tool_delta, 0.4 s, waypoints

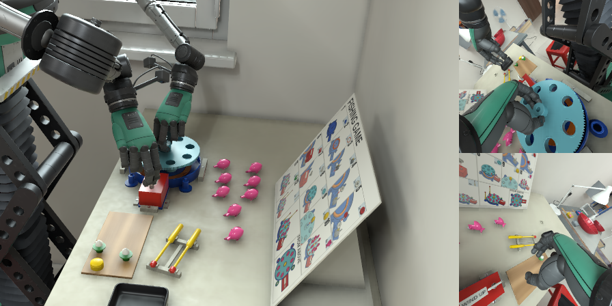R -143 638 986, 2 100 -2, 50 -3 -86, 41, tips 15 19 124, 24 74 125, 6 74 125, -10 40 66, -22 39 59. L -120 697 1212, -1 100 0, 32 1 95, 20, tips 16 -26 124, 25 -63 126, 7 -59 125, -10 -43 56, -22 -42 51. Base. Camera 1549, 3 51 86, 100 -5 0

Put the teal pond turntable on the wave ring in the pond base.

R500500500500500500499t500500500m500499500r500500500l501500498 L499498502500500501486t501482495i498513496m499506498r500500499l500500500 B500500500
